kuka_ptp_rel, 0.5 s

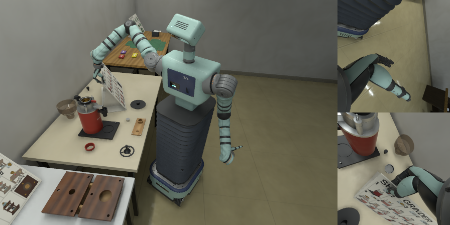R joints 54 133 -88 108 129 -55 37, 216 -588 969, -38 32 -87, 67 -56 -50, 0, tips 13 33 104, 17 43 105, 4 44 105. L joints -27 -1 22 82 30 -136 -22, -131 396 653, -89 45 7, 30 49 82, 81, tips 13 10 103, 18 -89 104, 3 -90 105. Torso joints 256. Base. Camera 894 466 1633, -65 -44 -62, -59 81 5

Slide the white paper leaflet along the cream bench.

R: PTP_REL {A1 -2.80, A2 -3.46, A3 9.11, A4 6.25, A5 -6.10, A6 -2.38, A7 15.70}
